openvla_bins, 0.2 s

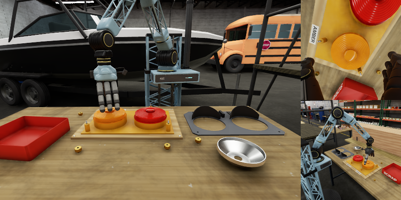R -204 9 725, 2 96 29, 33 27 -91, 152, tips 0 -114 162, 30 110 166, 0 110 167, -30 110 167. Base. Camera 341, -1 -95 -31

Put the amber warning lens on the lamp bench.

130 142 133 127 128 128 255 128 130 129 128 128 128 128 128 128 128 128 128 128 128 128
